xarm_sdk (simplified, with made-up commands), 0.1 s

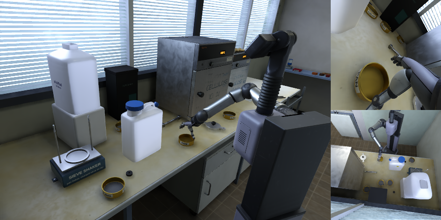R 525 84 67, 3 1 -100, 97 22 3, 81, tips 13 -31 89, 18 110 90, 3 110 91, -11 111 88. Base. Camera -535 639 769, 85 -32 -41, -33 -94 5
arm.set_servo_cartesian([525.4, 84.1, 67.2, 178.3, -0.3, 102.9])
arm.set_gripper_position(850)
arm.move_thumb(12.5, -30.7, 89.0)
arm.move_index(17.7, 109.9, 90.0)
arm.move_middle(3.2, 110.4, 91.0)
arm.move_ring(-10.7, 111.2, 87.7)
base.move(0.0, 0.0, 0.0)

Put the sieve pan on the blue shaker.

arm.set_servo_cartesian([525.8, 84.5, 45.6, 178.3, 0.1, 103.4])
arm.move_thumb(12.4, -30.8, 89.6)
arm.move_middle(3.2, 109.8, 91.8)
arm.move_ring(-10.6, 110.6, 87.7)
